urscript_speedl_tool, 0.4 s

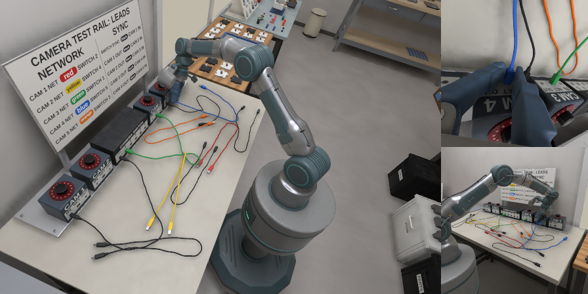R -94 792 958, -17 93 -34, -31 -37 -87, 17. Base. Camera 842, 13 74 66, 99 -17 0

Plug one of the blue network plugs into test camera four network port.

speedl(in_tool([0.005, 0.015, -0.034, 0.00, 0.01, -0.02]), a=5)
rq_move(158)
set_base([0.000, 0.000, 0.000])
